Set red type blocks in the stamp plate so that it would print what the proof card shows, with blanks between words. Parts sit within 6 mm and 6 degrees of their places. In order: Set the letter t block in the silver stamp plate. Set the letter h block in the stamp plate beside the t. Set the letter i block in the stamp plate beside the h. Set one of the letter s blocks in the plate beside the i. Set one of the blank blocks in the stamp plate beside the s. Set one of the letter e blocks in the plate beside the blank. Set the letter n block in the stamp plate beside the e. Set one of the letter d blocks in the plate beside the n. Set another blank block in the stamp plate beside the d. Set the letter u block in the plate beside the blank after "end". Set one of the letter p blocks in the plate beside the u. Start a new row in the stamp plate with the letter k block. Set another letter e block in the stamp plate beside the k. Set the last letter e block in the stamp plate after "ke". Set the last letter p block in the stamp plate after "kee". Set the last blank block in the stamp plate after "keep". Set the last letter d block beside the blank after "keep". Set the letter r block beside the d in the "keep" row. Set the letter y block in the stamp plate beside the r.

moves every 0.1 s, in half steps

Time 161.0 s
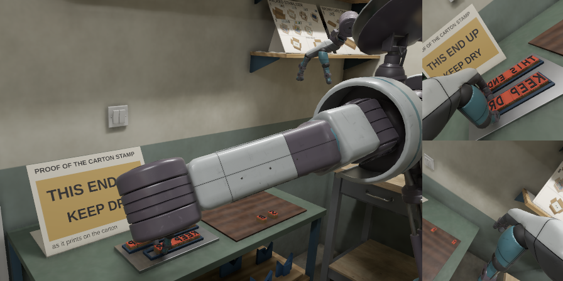C515 R610529639500600500433500574119t521486652i530630654m506630655e739484589 L466656510500600500567500426017t521467653i522415655m509445579e483557383

Lt500501500i500499499
L500496500t500501500
L503484504t500506500i499495500m500500501
L506470509t500508500i499493500m500501506
L518456529500502500500m500502509e491494514
L534450550i500497500m500501509e481500530
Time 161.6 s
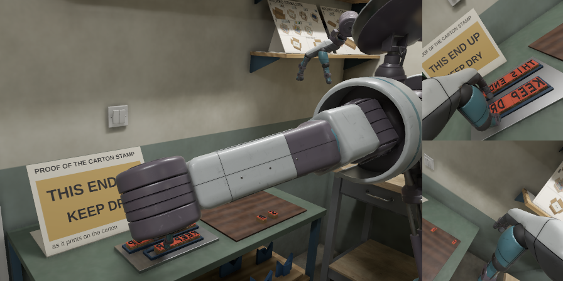C515 R610529639500600500433500574119t521486652i530630654m506630655e739484589 L467651512500600500567500425027t521475653i522408654m509446585e482556383

L552450579500502500500m500500507e472522556
L566456599500502500500m500499505e467540580
L574468610e463552601
L577476613498502500500e463552615
L577482613498504500500e469554624
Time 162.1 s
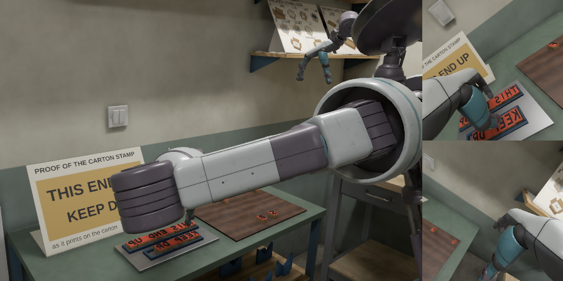C515 R610529639500600500433500574119t521486652i530630654m506630655e739484589 L483642535500600500565500424029t521476653i522408654m509446592e474565403

L577486615e477552631
L577492613500502500500e484550636
L577494615e492546638
L577498615500502500500e501546640
L577498615e509542641
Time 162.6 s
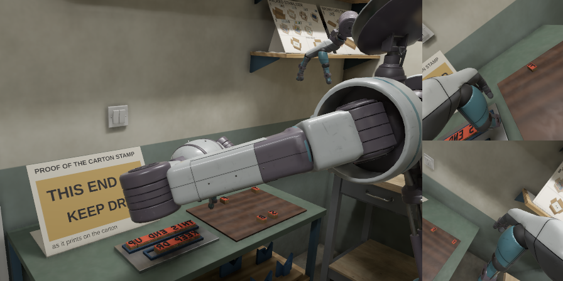C515 R610529639500600500433500574119t521486652i530630654m506630655e739483588 L502639564501600500564499423029t521476653i522408654m509446593e471577437

L577502615500504502500e515538640
L577502615e523532638
L577504615e532530634
L577506613502502500500e540526631
L579510613502504500500e545524628
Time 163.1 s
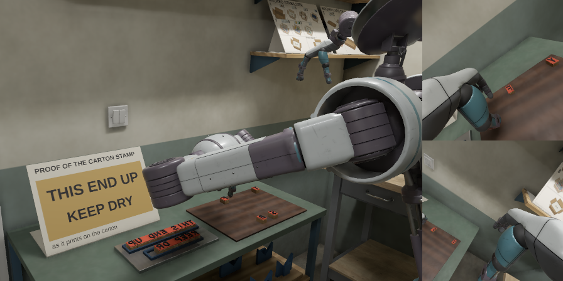C515 R610529639500600500433500574119t521486652i530630654m506630655e739483588 L522640593500600499562499422029t521476653i522408654m509446593e478585472

L577514613e553520624
L577514613e560518621
L575514614502502502500e565514616
L577520613e571514613
L575522612502504500500e576512607
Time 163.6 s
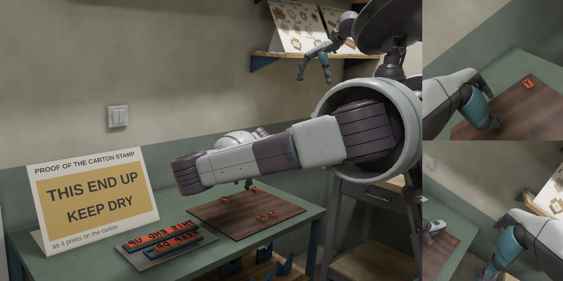C515 R610529639501600500433500574119t521486652i530630654m506630655e739484589 L539643618500600499561499421029t521476653i522408654m509446593e493589503

L572524606e578510597
L566528597e578510585
L552532578502502502500e566510565
L535532554e549510541
L516524528502502502500
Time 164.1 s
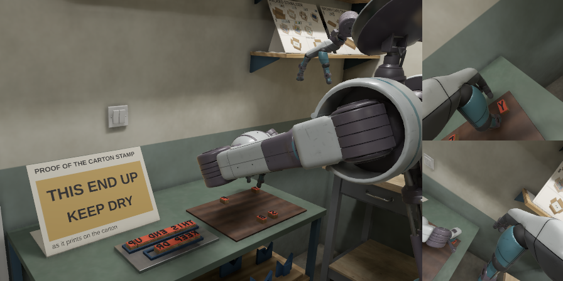C515 R610529639500600500433500574119t521486652i530630654m506630655e739484589 L556651643500600499559499419029t521476653i522408654m509446593e511591522

L504514509504502499500
L498508500502502500500
hold
hold
hold
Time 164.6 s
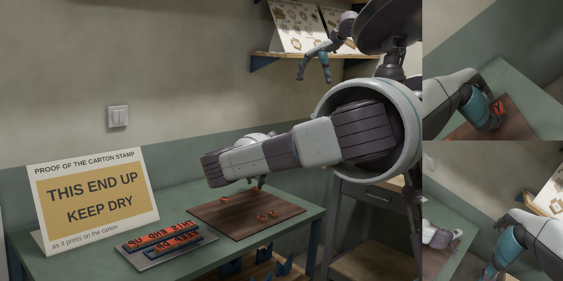C515 R610529639500600500433500574119t521486652i530630654m506630655e739484589 L557653644500600499558500419029t521476653i522408654m509446593e512592523

hold
L506512501t500497500i500502500
L511522502500498500500t500496500i500504500
L510526500
L504520501t500497500i500504500
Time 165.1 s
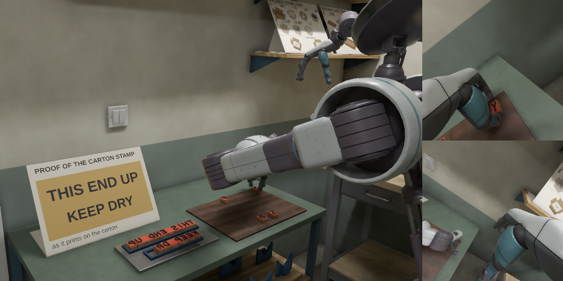C515 R610529639500600500433500574119t521486652i530630654m506630655e739484589 L558656644500600499559500419024t521473653i522411654m509446593e514594523

Lt500497500i500504500
L500504500
Lt500497500i500503500
Lt500497500i501503500
Li501503500
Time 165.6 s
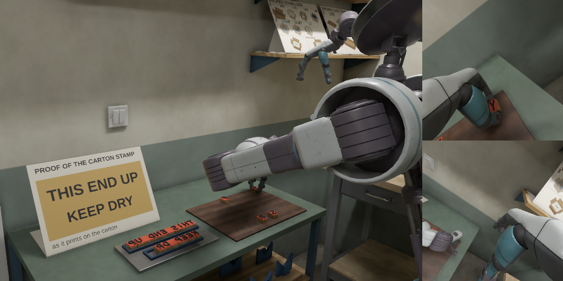C515 R610529639500600500433500574119t521486652i530630654m506630655e739484589 L558657644500600499559500419018t522469653i523415654m509446593e514595523

Lt500497500i501503500
L500492498t500499500i499500500
L497480496t500496499i500504499m500500498
L488464482t501492498i501508498m500501496e475482489
L472452463500498500500t500491498i501509498e456478472
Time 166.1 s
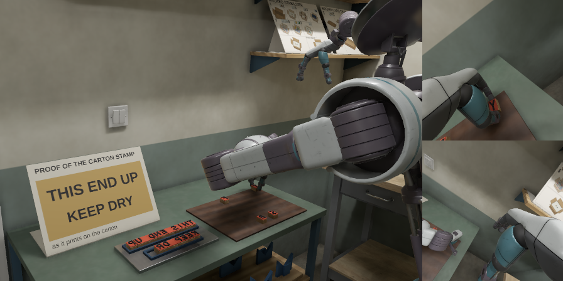C515 R610529639500600500433500574119t521486652i530630654m506630655e739484589 L558654643500600500559500419016t522467653i523417654m509446591e512593522

L452446434i501509498m500500496e435480448
L435450409500498500500m500500496e420484422
L422456391500498500500t501491498m500500496e412484403
L416466382498496498500m500500496e413486391
L415476380e420486383
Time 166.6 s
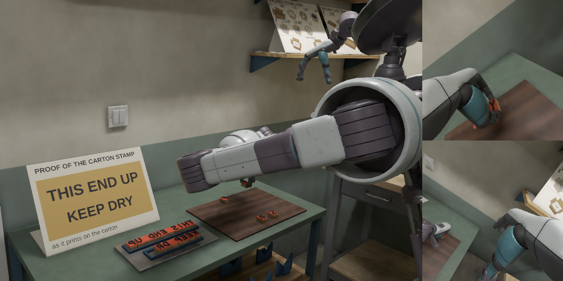C515 R610529639500600500433500574119t521486652i530630654m506630655e739484589 L542642621500600501561501420015t521467653i523417654m509446585e493589503

L415482380m500500496e425486378
L414486380498498500500e432482373
L413490378m500499497e439480367
L413492378498496500500e449476363
L415496378e456474360
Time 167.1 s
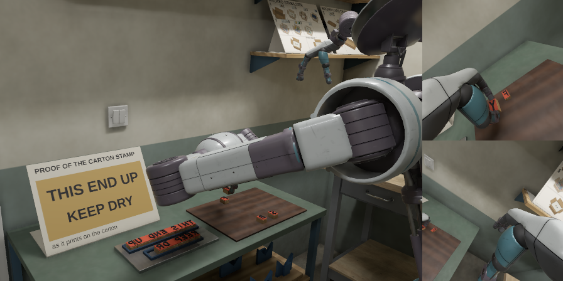C515 R610529639500600500433500574119t521486652i530630654m506630655e739484589 L521639592500600501562501422015t521467652i523417654m509445580e477585471

L415500378m500499499e466470356
L413502378498498498500e473466352
L414500380e482462353
L415504380498496498500e490460353
L415506380e500454355
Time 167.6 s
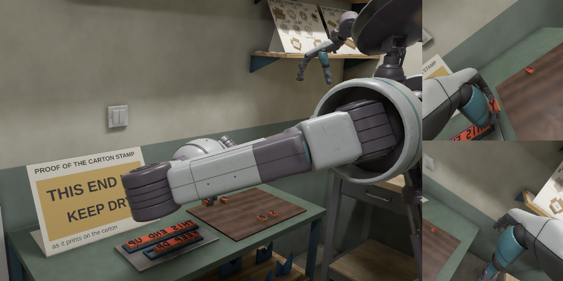C515 R610529639500600500433500574119t521486652i530630654m506630655e739485589 L500639562500600500564500423016t521467652i523417654m509444579e471576434

L416508382500496500500e509448356
L416510382e518446360
L415514380e525444369
L416514382500498500500
L418518382
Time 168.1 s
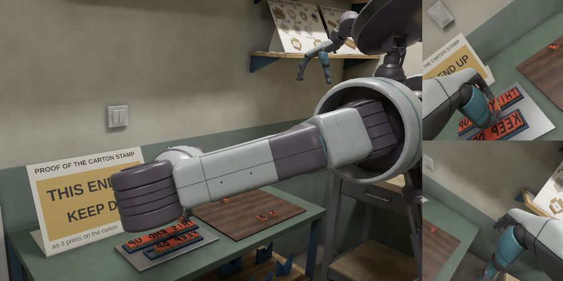C515 R610529639500600500433500574119t521486652i530630654m506630655e739484589 L478642532500600500565500424016t521467652i523417654m509444579e475563399

L421520387500496498500
L424524395
L436528413
L453530436500498500500
L472528461500496500500
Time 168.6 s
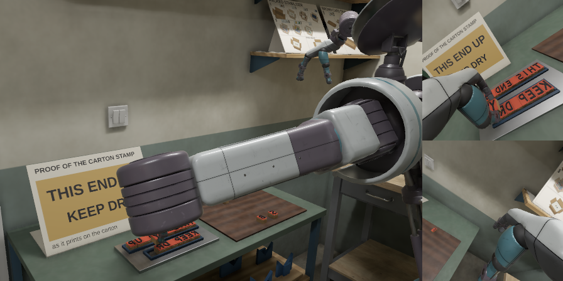C515 R610529639500600500433500574119t521486652i530630654m506630655e739484589 L461648508501600500567500425016t521467652i523417654m509444579e484552379

L486518482
L495510495
hold
hold
hold
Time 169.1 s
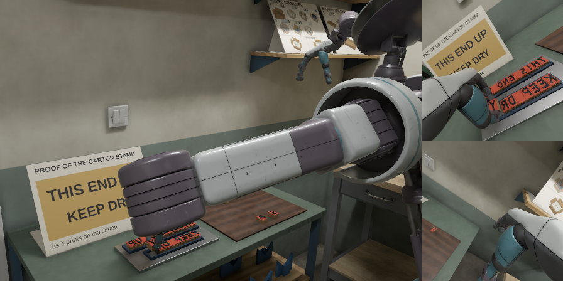C515 R610529639500600500433500574119t521486652i530630654m506630655e739484589 L460650506500600500568500426016t521467652i523417654m509444579e484552378

L502502498498498500500
L503508495500496500500
L504518497500496500500
L502526498
L500526500
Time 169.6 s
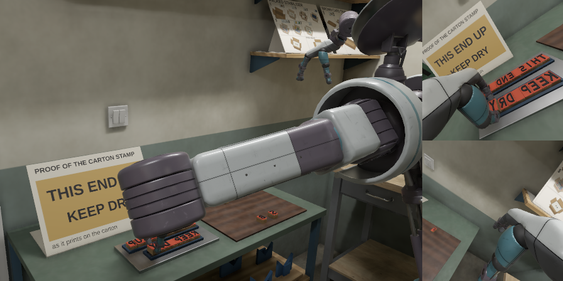C515 R610529639500600500433500574119t521486652i530630654m506630655e739484589 L460654505500600500569500428016t521467652i523417654m509444579e484553379

L500520500
L500510502
L502506500
hold
hold
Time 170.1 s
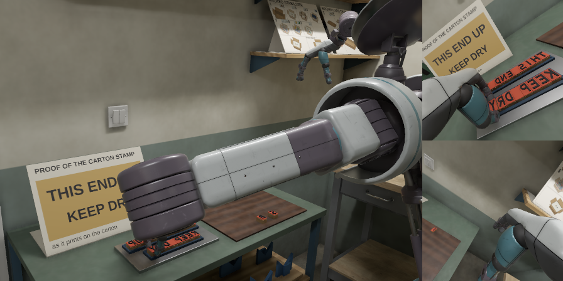C515 R610529639500600500433500574119t521486652i530630654m506630655e739484589 L460656505500600500569500428015t521466652i523416654m509444579e484554380

L500492500
L500482500
L500470500
L500466500
L500472500
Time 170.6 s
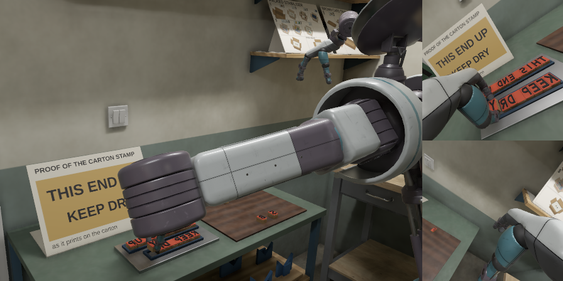C515 R610529639500600500433500574119t521486652i530630654m506630655e739484589 L460650505500600500569500428015t521466652i523417654m509444579e485553378

L500484498
L500492500
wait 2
L500500500
hold
L500504500
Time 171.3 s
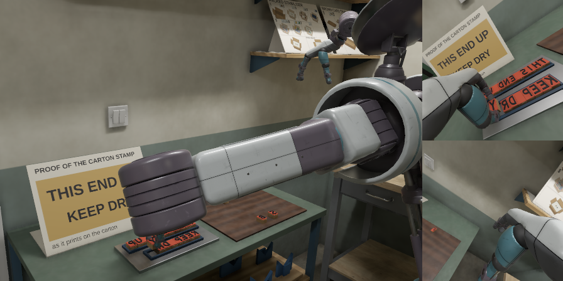C515 R610529639500600500433500574119t521486652i530630654m506630655e739484589 L460649505500600500569500428015t521466652i523417654m509444579e485552378

L500514502500502500500
L502524502
L500530502
L500530500
L500524500
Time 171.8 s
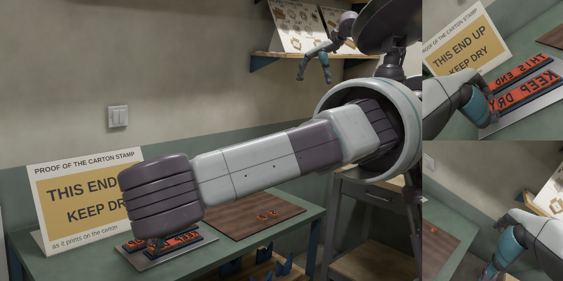C515 R610529639500600500433500574119t521486652i530630654m506630655e739484589 L460655505501600500569499427015t521466652i523417654m509444579e484554379

L502514500
hold
L500502500
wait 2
Lt501496499i501505499
L500502500t500501500i500501500
Li500499500
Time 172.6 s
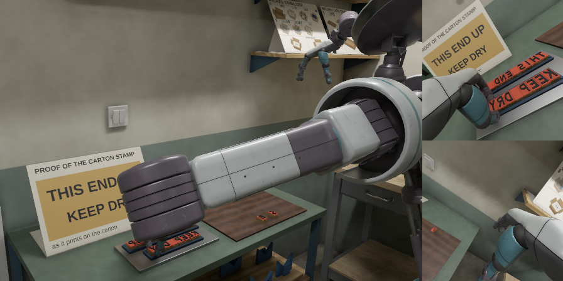C515 R610529639500600500433500574119t521486652i530630654m506630655e739484589 L460656505500600500569500427017t521468652i523416654m509444579e484555380

hold
Lt500501500i500499500
L500496500i500499500
L500484500t500506500i499495500m500500501
L498468498t500510500i499491500m500501506
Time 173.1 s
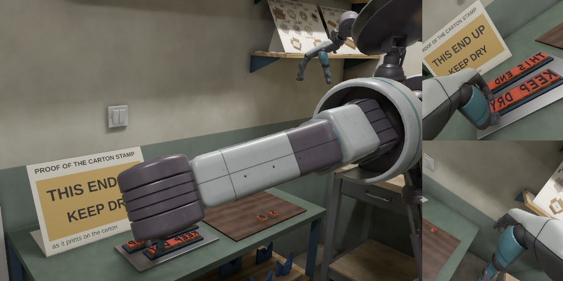C515 R610529639500600500433500574119t521486652i530630654m506630655e739484589 L460655505500600500569500427022t521471653i522412654m509444580e484555380

L494442499t500512501i499488500m500500507
L487418498500502500500t500513501i499488500m500500507
L475392495t500510500i500491500m500500507
L464380493500502500500t500507500m499501506
L456376492500504500500i500497500m499501505
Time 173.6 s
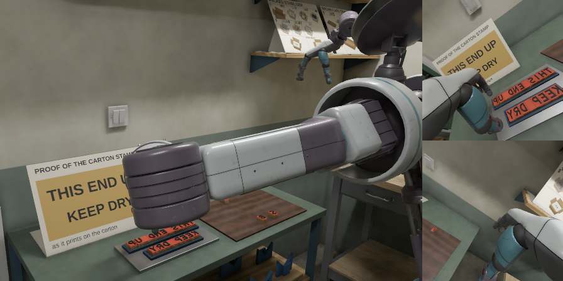C515 R610529639500600500433500574119t521486652i530630654m506630655e739484589 L455631504500600500568500426044t521487653i522398655m509446591e487547374

L454386493
L458410492m500500501
L466436494500502498500
L479462498
L487482498500502500500
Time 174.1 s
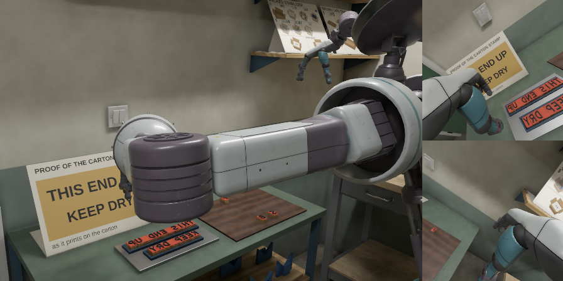C515 R610529639500600500433500574119t521486652i530630654m506630655e739484589 L447613503501600500566500425046t521488653i521397655m508446593e489542371

L496494501
hold
hold
hold
hold
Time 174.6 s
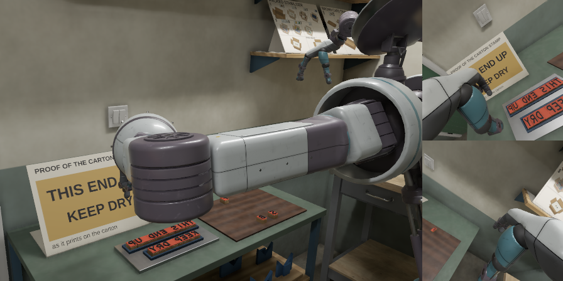C515 R610529639500600500433500574119t521486652i530630654m506630655e739484589 L446613503500600500566500425046t521488653i521397655m508446593e489542371

hold
hold
hold
hold
hold
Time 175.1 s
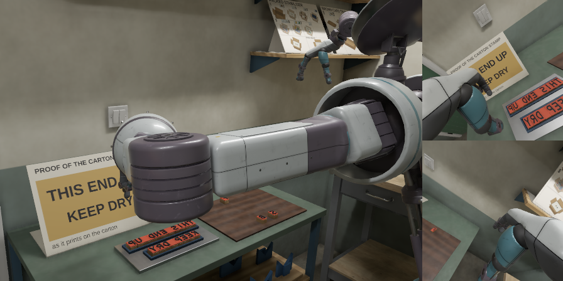C515 R610529639500600500433500574119t521486652i530630654m506630655e739484589 L446613503500600500566500425046t521488653i521397655m508446593e489542371

done
